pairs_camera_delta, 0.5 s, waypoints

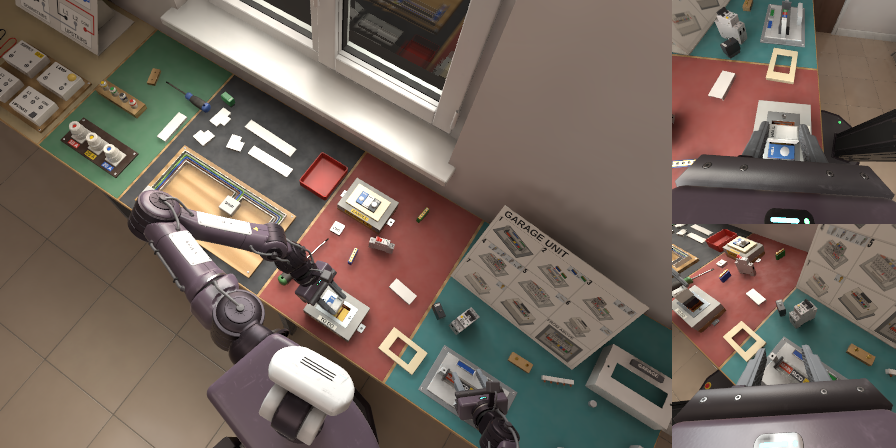R 328 380 1298, -9 -37 92, 99 -11 5, 50. L 0 217 1433, 56 64 53, -56 76 -32, 43. Base. Camera 1508, 1 -38 -92

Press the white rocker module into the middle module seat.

R: position x=+0 y=+0 z=+0 rotation rx=+0.1 ry=+0.0 rz=+0.2 | L: position x=+0 y=+6 z=+11 rotation rx=+0.0 ry=-0.4 rz=+0.2 grip=-10 | base forward=+0 left=-1 turn_left=+0.0
